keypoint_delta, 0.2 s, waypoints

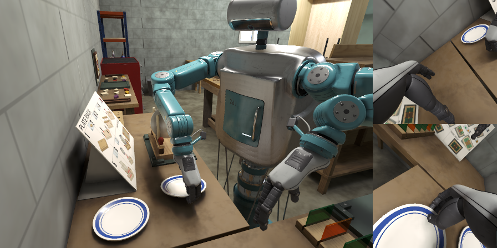R 16 473 543, -6 98 19, 30 20 -93, 9, tips 16 39 122, 23 63 124, 6 62 124. L 198 336 344, 0 100 0, 84 0 54, 96, tips 15 12 123, 21 -106 124, 4 -106 125. Base. Camera 516, 0 39 92, 100 -1 0

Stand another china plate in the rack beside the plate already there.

R499494503502501493498498506t500504499i500497500m499497499 L500500500
